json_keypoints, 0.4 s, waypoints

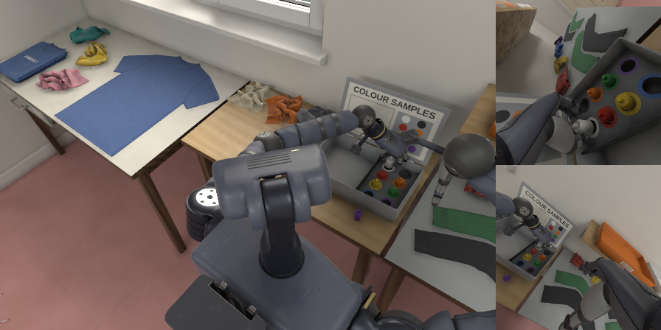R 443 -162 352, 0 0 -100, 100 0 0, 96, tips 15 -12 123, 21 106 124, 4 106 125, -13 107 122, -28 104 102. L 692 29 81, 30 3 -95, -11 99 0, 19, tips 15 -28 124, 24 -63 125, 6 -62 125, -11 -42 56, -22 -42 51. Base. Camera -165 -187 1006, 45 49 -75, 64 -76 -11
{"right": {"points": [443.4, -161.7, 472.1, 385.4, -161.7, 352.1, 501.4, -161.7, 352.0], "thumb": [14.9, -12.0, 123.1], "index": [21.1, 105.6, 124.2], "middle": [3.9, 106.3, 125.3], "ring": [-12.5, 106.7, 121.6], "little": [-28.2, 104.4, 102.2]}, "left": {"points": [655.2, 25.2, 194.9, 689.4, 48.5, 80.5, 693.8, 9.4, 80.7], "thumb": [14.7, -27.8, 124.0], "index": [23.7, -62.6, 125.3], "middle": [6.3, -61.7, 125.2], "ring": [-10.5, -42.4, 56.0], "little": [-22.1, -42.2, 50.9]}, "base": [0.0, 0.0, 0.000]}

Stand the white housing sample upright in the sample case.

{"right": {"points": [443.4, -161.3, 472.1, 385.4, -161.3, 352.1, 501.4, -161.4, 352.1]}, "left": {"points": [655.3, 25.3, 188.7, 690.3, 41.2, 74.4, 693.1, 16.7, 74.5], "thumb": [15.4, -38.0, 121.6], "index": [22.7, -56.6, 123.4], "middle": [6.1, -56.7, 123.3], "ring": [-10.8, -42.7, 55.8], "little": [-21.6, -42.2, 50.8]}, "base": [0.0, 0.0, -0.001]}
